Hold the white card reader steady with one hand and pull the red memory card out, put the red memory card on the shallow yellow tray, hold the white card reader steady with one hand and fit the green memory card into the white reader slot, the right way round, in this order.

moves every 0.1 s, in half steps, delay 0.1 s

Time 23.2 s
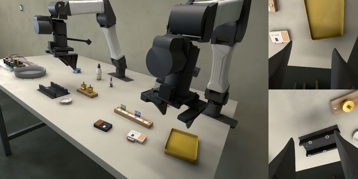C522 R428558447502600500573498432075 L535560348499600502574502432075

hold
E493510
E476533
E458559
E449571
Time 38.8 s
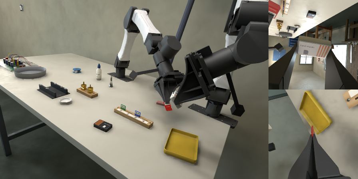C522 R535561367534565432468576557002 L532545349423559523468494406054

R543542401488488490500
R531530431
hold
hold
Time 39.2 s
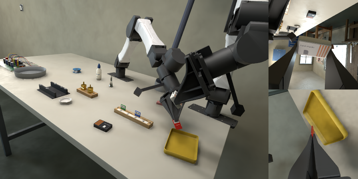C522 R540567357538562432469578554002 L532545349423559523468494406054

hold
hold
hold
R512504479
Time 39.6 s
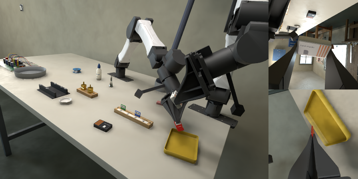C522 R540567356539562432469579553002 L532545349423559523468494405054

R520510476
R528524468494496499500
R535542462
R535556460
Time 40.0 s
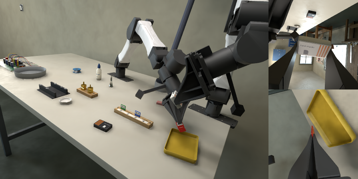C522 R542567354540560431469580551002 L532545349423559523468494405054

R531560463498496500500
R529554470
R523546481
R517546493498496502500
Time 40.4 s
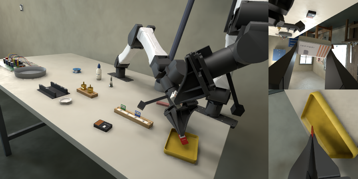C522 R544575350540561432468579553002 L532545349423559523468494405054

R511548502500496502500
R509544502500496502500
hold
hold
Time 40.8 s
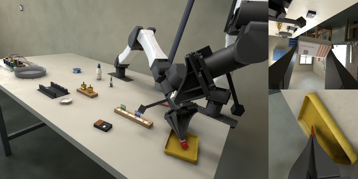C522 R545576349540560431469580552002 L532545349423559523468494405054

hold
R506552509
R506556509505496503514
hold
R506554507
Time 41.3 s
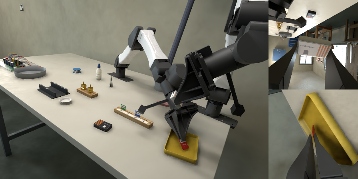C522 R545577349540560431469580551016 L532545349423559523468494405054

hold
hold
hold
hold
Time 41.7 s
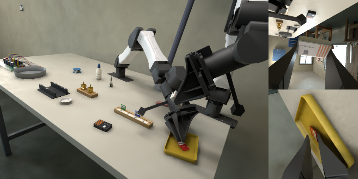C522 R545578350540561431468579552016 L532545349423559523468494405054

hold
R502508510498496502500
R496480513496496501500
R485466527500496500500
R476446542504498501500
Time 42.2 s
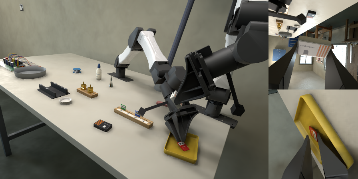C522 R544579350540560431468580551016 L532545349423559523468494405054

R468428553512502498500
R460410557517508493504
R442406565525520485500
R419416575538532478503
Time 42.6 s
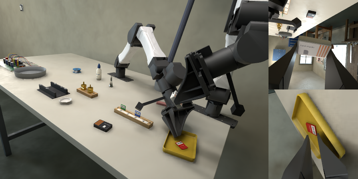C522 R541574356539564434468577555020 L532545349423559523468494405054

R395432586552544473500
R379450596563552469503
R369472608573560465500
R367486621578564464504
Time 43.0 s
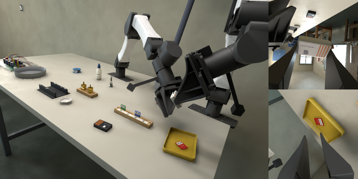C522 R528563363535570438487569571026 L532545349423559523468494405054

R370486626580568461500
R377482629580572461503
R383486630582574461500
R389492628582574463500
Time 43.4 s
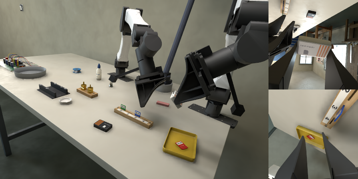C522 R508565377530584455519541589033 L532545349423559523468494405054

R406494621575568467500
R426498607565558470500
R458506586551542478500
R484510562537526482500
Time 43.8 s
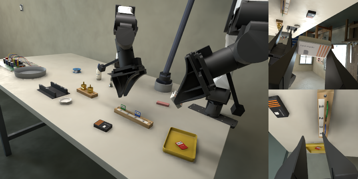C522 R492562389530591470550512586033 L532545349423559522468494405054

hold
hold
hold
hold
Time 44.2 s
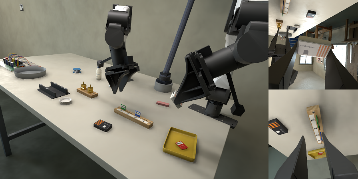C522 R490563395531592477557501582033 L532545349423559522468494405054

R520534500507500494497
R532556496507498496500
R540576494507496496497
R545586493509496496500
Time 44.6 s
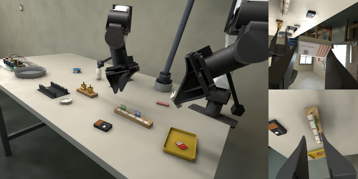C522 R491564395532592478557500582027 L532545349423559522468494405054

R540578496509498496497
hold
R515536495503502495497
hold
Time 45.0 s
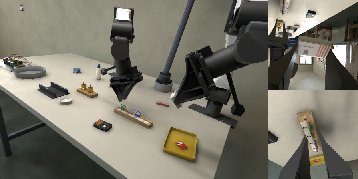C522 R496572395533593482555497584021 L532545349423559522468494405054

hold
R508520500
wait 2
R512528500
R516534497
R517542493503500495500
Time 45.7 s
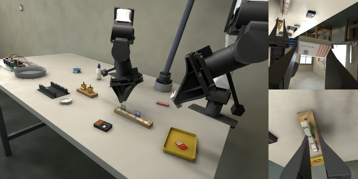C522 R496572394533592481555498583021 L532545349423559522468494405054

R517548493503500495500
R517546494503500495500
hold
hold
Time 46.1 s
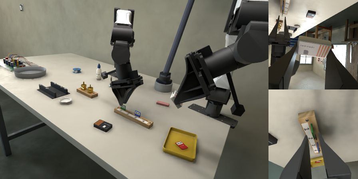C522 R497575393533592480555498583021 L532545349423559522468494405054

hold
hold
R513526504505500495497
hold
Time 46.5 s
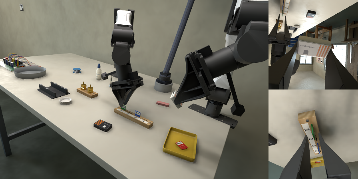C522 R497575392533592479555499583018 L532545349423559522468494405054

R513526504505500497497
hold
R513526504505500497497
hold
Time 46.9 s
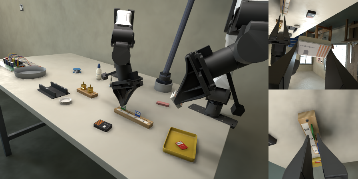C522 R497575393533592480555499583012 L532545349423559522468494405054

R511526504505500497497
hold
R511526504505500497497
hold
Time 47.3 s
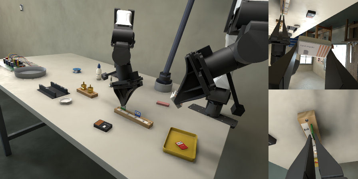C522 R497575393533592480555499584002 L532545349423559522468494405054

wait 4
R511500502504500497500
R510476500501500496500 L494496491498498500500
R511450502497496496500 L490494522500508502500
R511424506493490497500 L484492560503520504500
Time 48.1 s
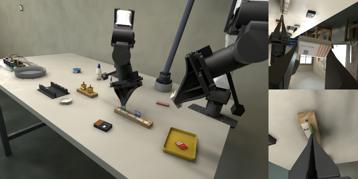C522 R497574392533592480555499584001 L532545349423559523468494406054

R515408522484478499500 L475490599503532505500
R520396541475466499500 L466486635506546507500
R526374566462448502500 L463482660506552509500
R531358592452434504500 L462478667508556511500
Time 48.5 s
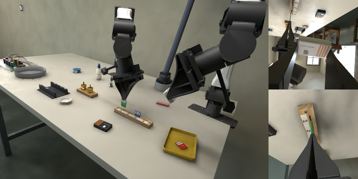C522 R497565396534591477548504588001 L528544362427559535453494412054

R533356602442424506500 L462478667511554512500
R535360601438418508500 L463478662514552509500
R533372605439416510500 L456474654511552512500
R533382612444414513500 L446470648507552515500
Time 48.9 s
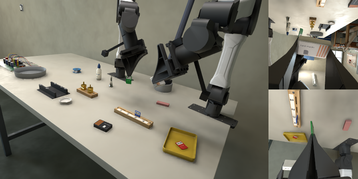C522 R501545412540586467518527594001 L521542384437555555432495427054

R533390614444416515500 L442472646509552514500
R532394616446418517500 L439474645511552512500
R530410608452426516500 L439474643513550512500
R525428593462438516500 L440476639512548510500
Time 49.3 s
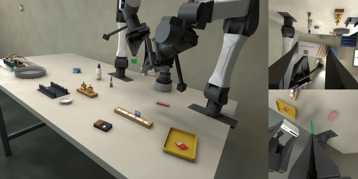C522 R504528426546578458485554583001 L515540405453552571415494448054

R520460567476454511500 L445476621512542510500
R517488544489468508500 L453478601512534508500
L465478568509524506500
R509516516 L473480540
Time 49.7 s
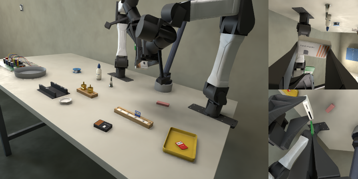C522 R505521433549575456470562572001 L510539421467549581406494466054

R509514514 L482484520507506505500
hold
hold
hold
hold
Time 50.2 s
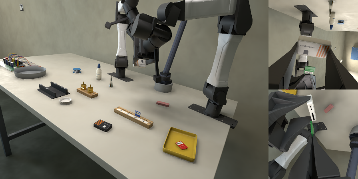C522 R505521433549575456468562571001 L509539423469548582406494468054

R507510503502498500500 L495494503502500502500
R505508495498502498500 L498500500500500500500
R508512490496504499500 L500502500
R511518485494504499500
R515518483
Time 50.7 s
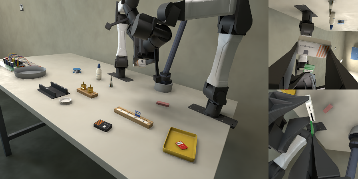C522 R506523433550575457468562572001 L509539423469548582406494468054

R514518481490502500500
R514514481
R514514481
R513512483489504498500
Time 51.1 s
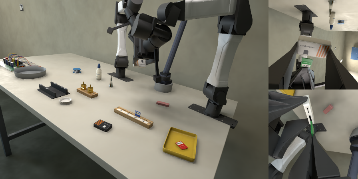C522 R509527431550575457467563571001 L509539423469548582406493468054

R511508484
hold
hold
hold
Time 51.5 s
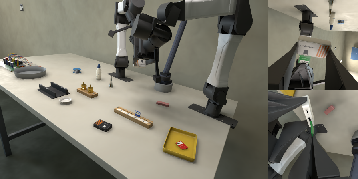C522 R510528430550574455468564570001 L509539423469548582406494468054

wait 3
R499504496498498502500
R501510494501496504500
R501514494501494504500
R502516491503494504500
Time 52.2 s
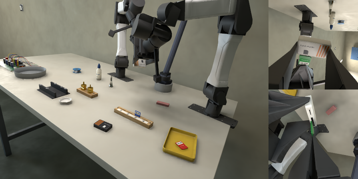C522 R510528429550574454468565569001 L509539423469548582406494468054

R502518491505496503500
R502520491505496503500
R503518493505496503500
R503516493505498503500 L498500500
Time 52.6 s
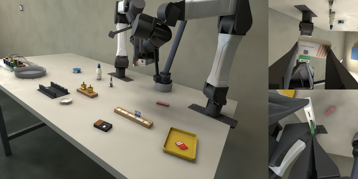C522 R510530428550575456466563570001 L509539423469548582406494468054

R502520491504502501500 L498496502502500502500
R502522489504506501500 L497492507504502501500
R500524488 L498490509505502503500
R501528485 L498488511
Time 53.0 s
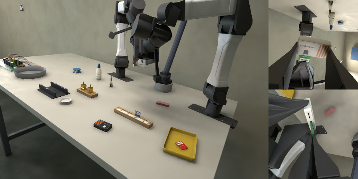C522 R511530428550575456466563570001 L509539423469549581406493468054

R499530484 L498488509507502503500
R499526486
L498488509
hold
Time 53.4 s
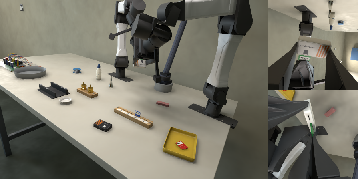C522 R511532427550575456467563571001 L509539423469549582406493468054

hold
R498520492
R498520492502504502500 L498486511
R498520490500504500500 L496482513509502504500
R500522490 L495476517510504508500
R499534486 L497468523514506509500
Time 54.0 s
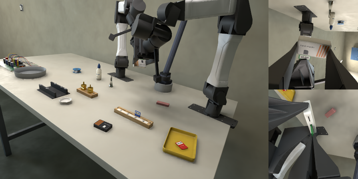C522 R511532427550575456468563570001 L509539423469549582406493468054

R499546484505504503500 L495460527516506511500
R498554482507504503500 L494454532519508513500
R498558482511504504500 L495448536524510516500
R497558484 L496444540
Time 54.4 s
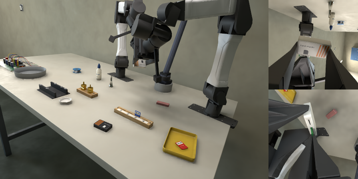C522 R511534425550574455468564570001 L509539423469549582406493468054

R496554489 L494440542526510517500
R496552491 L495436544
L495436544528512519500
hold
hold
R497526495507502503500 L496468521514506509500
R498504498500500500500 L498494502502500502500
R498492502 L501504494498498498500
R499484506498500498500 L500510492495498497500
R499484506 L500510492
hold
R500492500 L500504498500500498500
R499498496 L500498502500500500500
R501500494 L499498504502500502500
R501500494498500500500
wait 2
R499500494498500500511
hold
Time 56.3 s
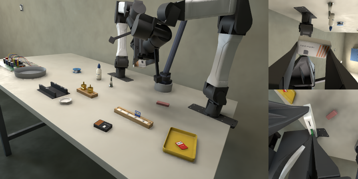C522 R511535425550574455468564570006 L509539422469550581406494467054

hold
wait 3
R488470513498498498514 L499508484497488486500
R475444529496496499528 L499518464494474471500
R464422542 L498530439489458453500
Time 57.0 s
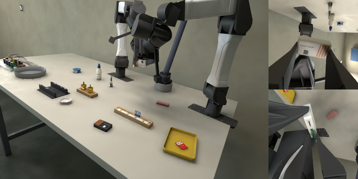C522 R511535425550574455468564570030 L509539422468550581406495466054

R459404551 L498542417485442438500
R471418547 L496548399481428428500
R486450540 L499552394482418422500
L496554391481412424500
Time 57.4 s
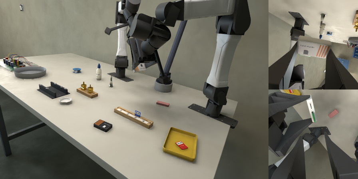C522 R505523428549572451469567567040 L508544413465561571416513447054

R503500524508494498500 L492552387481406428500
L491552384482402432500
R502494510 L491550384481398436500
L491548384480396441500
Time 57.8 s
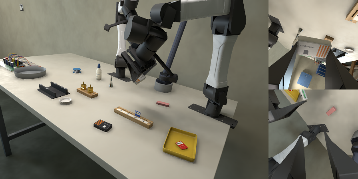C522 R505523431550574454468565569040 L508551400464577552449530420054

L493548383481394445500
L493548385480390449500
L495548383478388453500
L495548383477386458500
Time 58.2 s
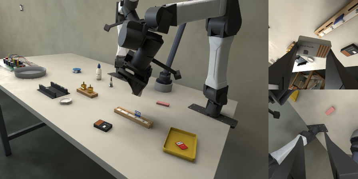C522 R504523431550574454468565569040 L508558386467589531496532405054

L495548383476386462500
L493546383473384467500
L493546383472384471500
L493546385470384473500
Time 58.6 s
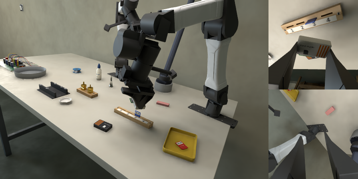C522 R504523431550574454468565569040 L509565372476597509545520413054

L494550389469388478500
L501560406472402481500
L508574427476420482500
L508578449481444487500
